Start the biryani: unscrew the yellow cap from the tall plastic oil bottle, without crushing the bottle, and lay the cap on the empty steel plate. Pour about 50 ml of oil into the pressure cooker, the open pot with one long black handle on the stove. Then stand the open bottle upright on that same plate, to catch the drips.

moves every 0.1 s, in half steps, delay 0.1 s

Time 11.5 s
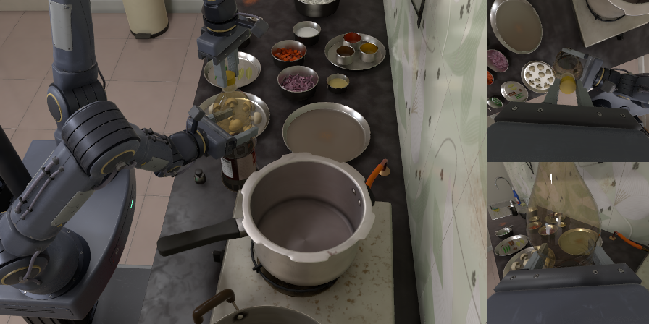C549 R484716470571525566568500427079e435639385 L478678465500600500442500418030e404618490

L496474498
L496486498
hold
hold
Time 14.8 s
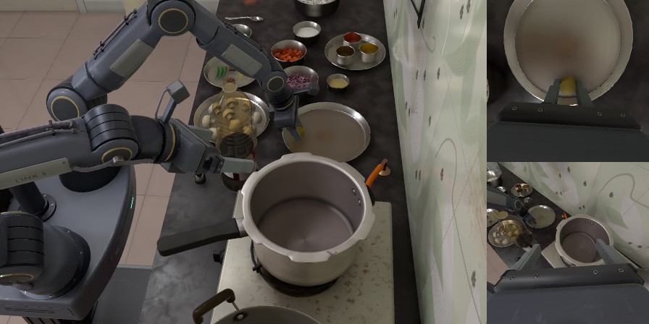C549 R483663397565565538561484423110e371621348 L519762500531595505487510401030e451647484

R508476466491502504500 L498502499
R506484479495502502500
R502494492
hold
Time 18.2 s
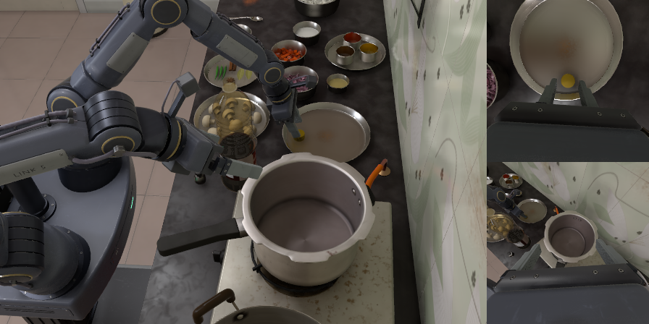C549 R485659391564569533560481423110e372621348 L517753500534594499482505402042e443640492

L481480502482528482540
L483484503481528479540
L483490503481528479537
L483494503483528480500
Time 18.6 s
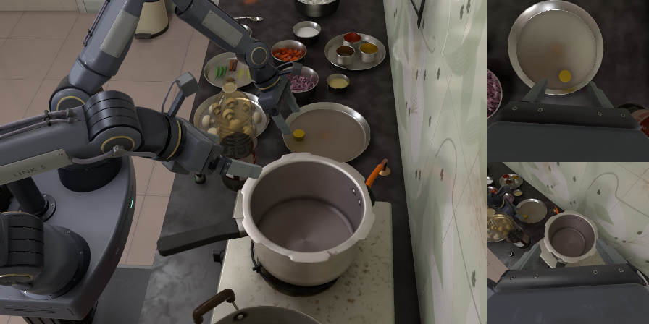C549 R485659391564569533560481423110e373621348 L513749500543588479463496407094e434640513

L484496501484526479500
L482494500483526476500e453546599
L476494499483526476500
L472492497483524476500
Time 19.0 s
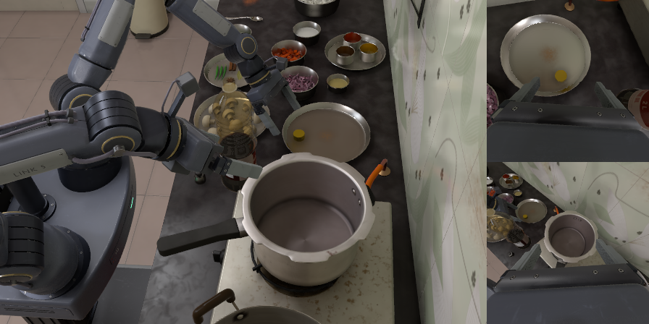C549 R485659391564569533560481423110e373621348 L510748501551577461445493417110e424648532

L469490491481524475500
L464488491481524475500
L457486488480524477500
L452484485480524477500
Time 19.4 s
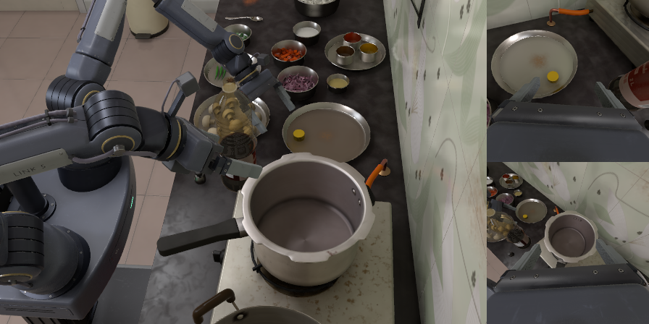C549 R485659391564569533560481423110e373621348 L503746499554561442430494428110e413659546

L447482480479524479500
L442480478479524479500
L436478472477524479500
L428476469476524481500
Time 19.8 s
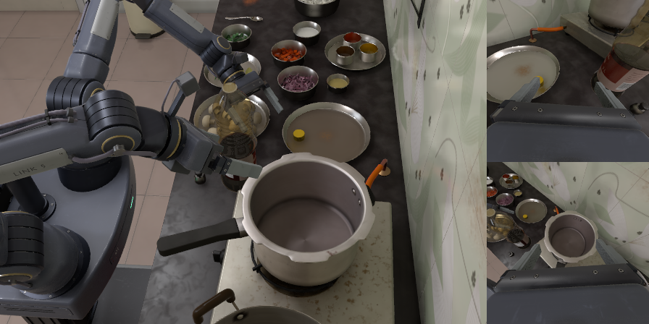C549 R485659391564569533560481423110e373621348 L492743495551543425418497442110e403668554

L425474467476522481500
L427472468477520484500
L435474470479518488500e462530514
L447480476483514489500e470526512
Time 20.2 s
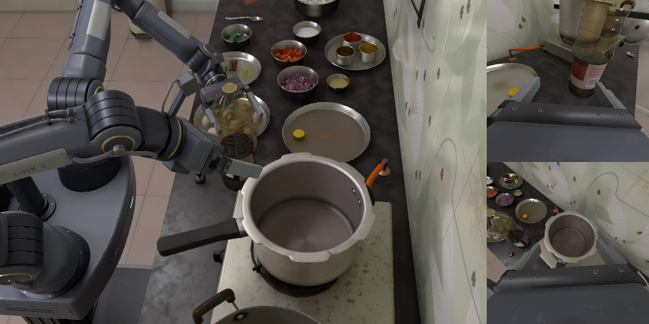C549 R485659391564569533560481423110e373621348 L476737488542521412410499457110e394674557

L462486483488510492500
L477492488493506496500
L488496492
hold
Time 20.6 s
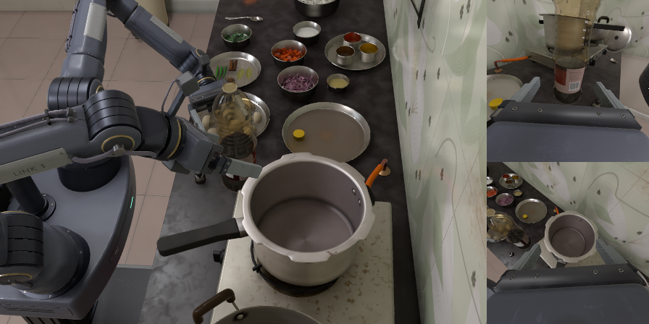C549 R485659391564569533560481423110e373621348 L470735485538514409408500462110e391676558

hold
hold
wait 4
L501500489
L507502477
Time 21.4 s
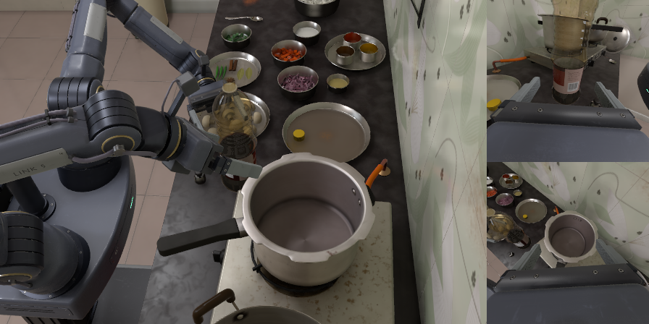C549 R485659391564569533560481423110e373621348 L470735484538514409408500462110e391677558

L515506456
L523508440
L528510425
L531510419
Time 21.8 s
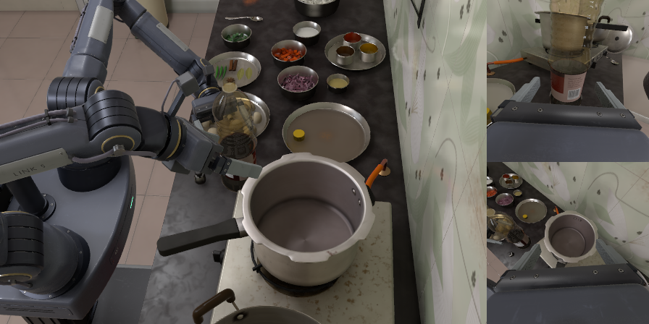C549 R485659391564569533560481422110e373621348 L475737473538514408408500462110e399682559

L528510427
L522506442500500500497
L513504460
L507502477
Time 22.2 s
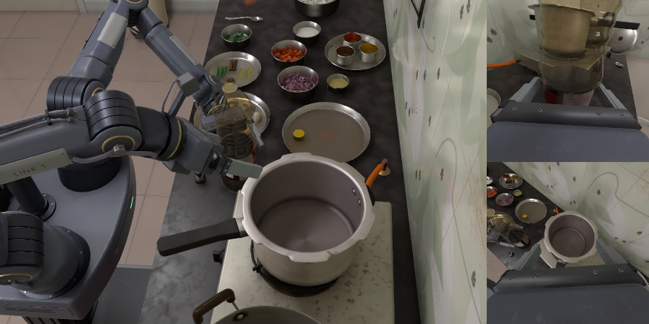C549 R485659391564569533560481423110e373621348 L481739460537514408407500462107e408689558

L503500490501500498497
hold
L498498499500500500497
hold
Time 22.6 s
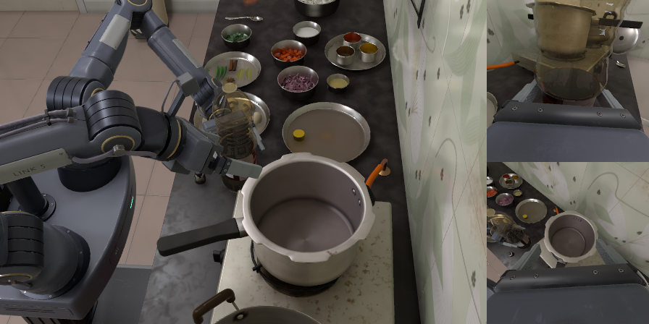C549 R485659391564569533560481423110e373621348 L481739459538514408407500462101e409690558

L498498499500500500497
hold
L496498498500500500497
hold
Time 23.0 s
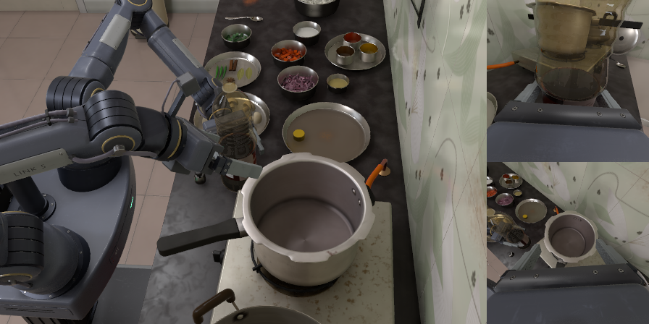C549 R485659391564569533560481423110e373621348 L481739459538514408407500462095e409690558

L498498499500498500497
hold
L498498499500500500497
hold
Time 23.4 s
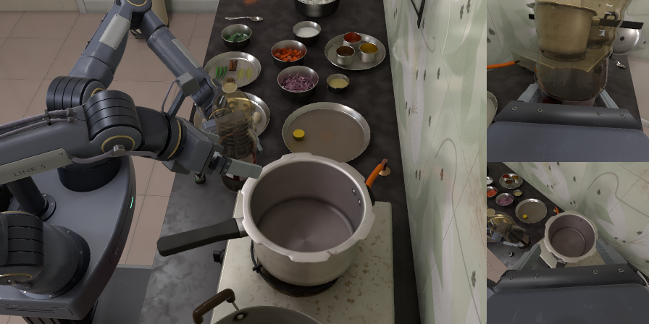C549 R485659391564569533560481423110e373621348 L481739459538514409408500462089e409690558

L500500500501500498497
hold
L500500500500500500497
Le496504503
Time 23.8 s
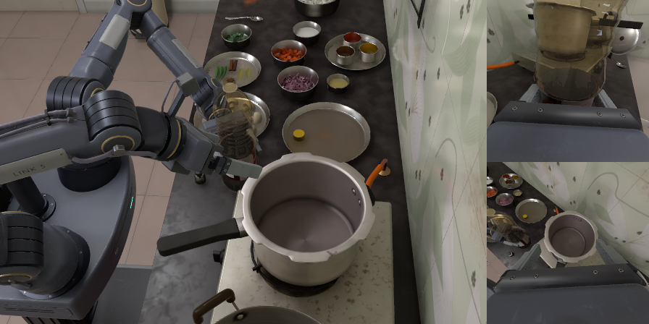C549 R485659391564569533560481423110e373621348 L481739459538514409408500462086e409690558

L498500499500500500497
hold
hold
hold
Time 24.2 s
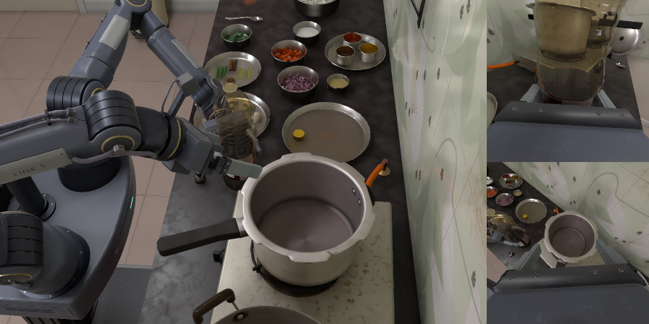C549 R485659391564569533560481423110e373620348 L481739459538514409408500462085e409691558

L498500499500500500497
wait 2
L500490500
L500480500
L496456498
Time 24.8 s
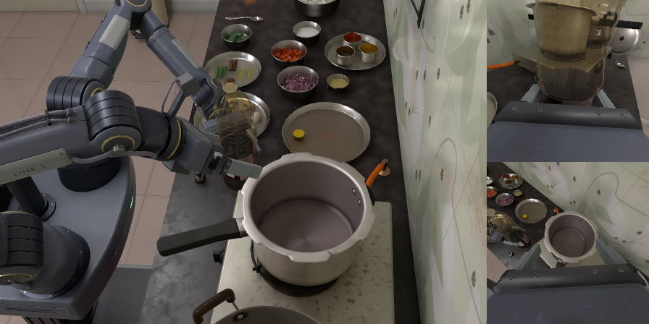C549 R485659391564569533560481423110e373621348 L481738459538514409408500461084e409690558

L495440497
L496430498
L496432498
L496448498
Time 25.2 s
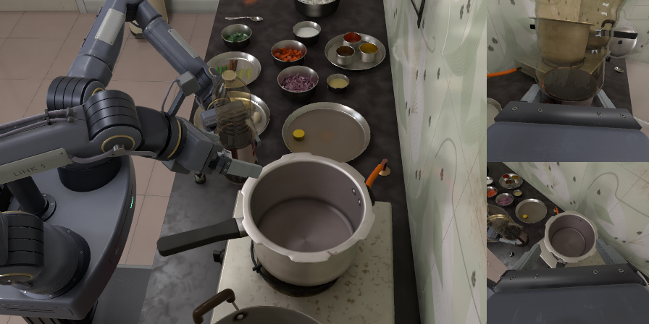C549 R485659391564569533560481423110e373621348 L481727459538514409408500462084e406679556

L497468496
L499484497
hold
hold
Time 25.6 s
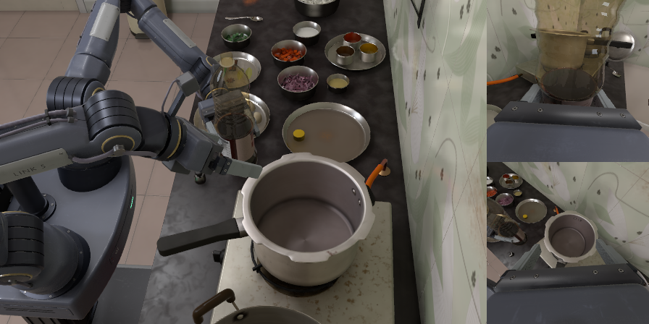C549 R485659391564569533560481423110e373621348 L481721459538514409408500462084e405675556

hold
L504496506501500498500
L511492514502498496500
L522488524503496490500
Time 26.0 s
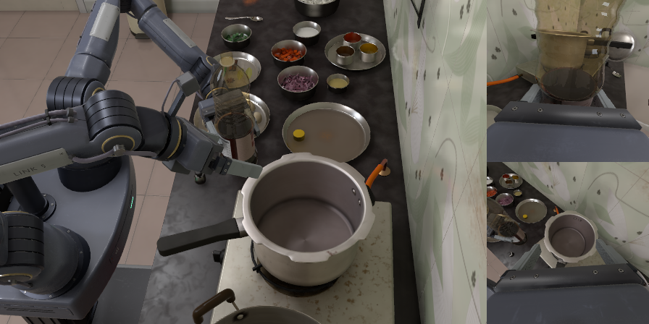C549 R485659391564569533560481423110e373621348 L482721460538514409408501461084e405675556

L533484532505494485500
L550480538510490480500e496506503
L560474537512488477500e501510503
L562472528513486473500e509512500
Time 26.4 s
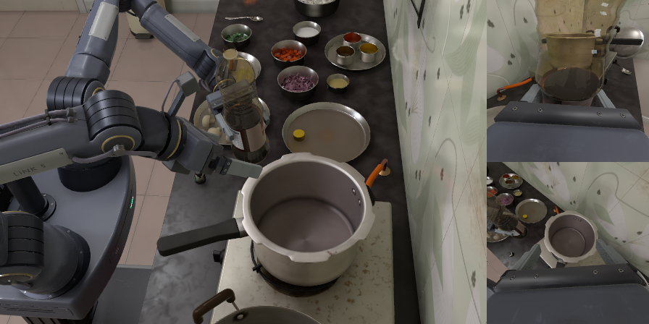C549 R485659391564569533560481423110e373621348 L491718467545514412411513457084e405676556

L563470522514486471500
L563470513516484472500
L560470505517484470500
L557472497517486470500
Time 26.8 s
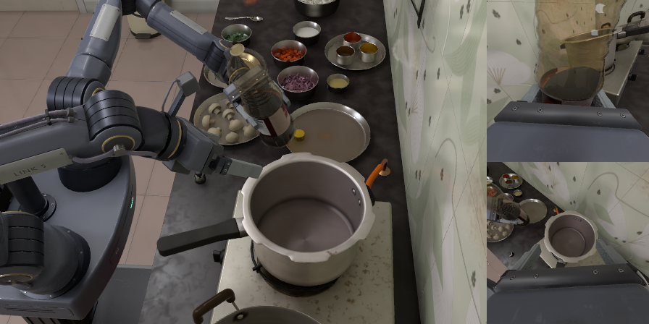C549 R485659391564569533560481423110e373621348 L504713471556513419421535451084e408679556

L558472495519486471500
L554472491520486474500
L553472488520484474500
L553470484521484472500
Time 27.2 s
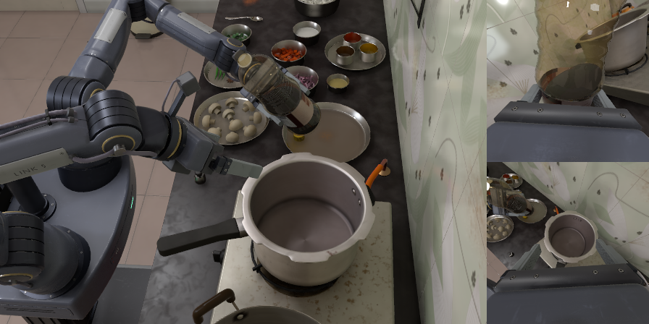C549 R485659391564569533560481423110e373621348 L517708471567512427435557450084e414685555

L552470481522484473500
L549472478523486476500
L548472475523486476500
L548472475523486476500
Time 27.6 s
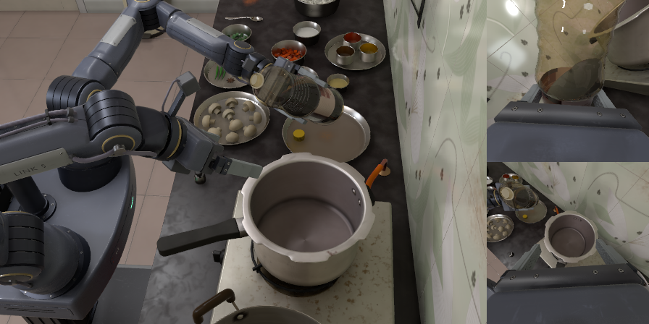C549 R485659391564569533560481422110e372621348 L528703467577510436452575454084e424690552

L549472473526486475500
L548472470528486476500
L546472469527484478500
L542472469524486478500
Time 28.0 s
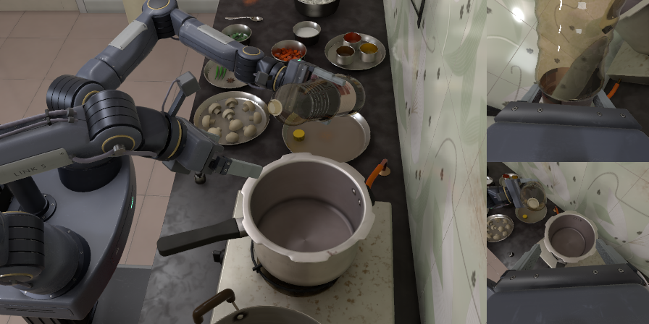C549 R485659391564569533560481422110e372621348 L540699462584507446470589464084e435693546

L537474471523488480500
L533476474521488484500
L530478475521490486500
L526482479517492488500
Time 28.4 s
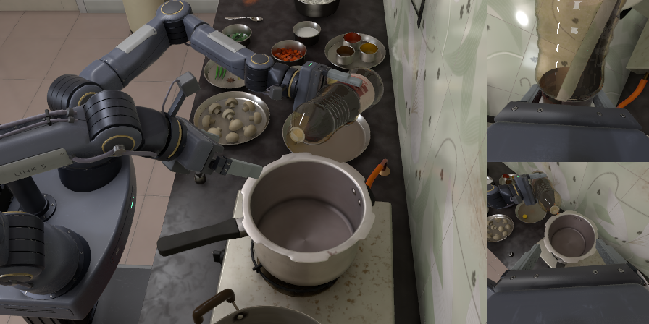C549 R485659391564569533560481422110e372621348 L548695456589504455484596477084e443692539

L520484483514492489500
L513486487513494493500
L511486487510496494500
L508488493
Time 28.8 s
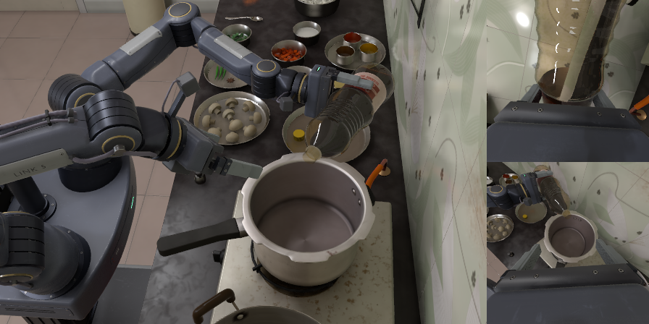C549 R485659391564569533560481422110e372621348 L553692453592502460491599486084e447690534

L503494495504498497500
hold
hold
hold
